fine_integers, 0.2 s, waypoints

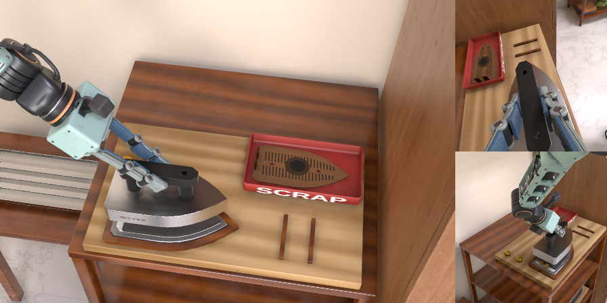R 497 -79 926, 20 -66 -72, -96 -29 0, 27. Base. Camera -1 -439 1751, 56 26 -79, 43 -90 1
49652,-7948,92598,20559,-15287,8249,2709,0,0,0

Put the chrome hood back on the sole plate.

49600,-7980,88232,20651,-15222,8294,1360,-55,32,8
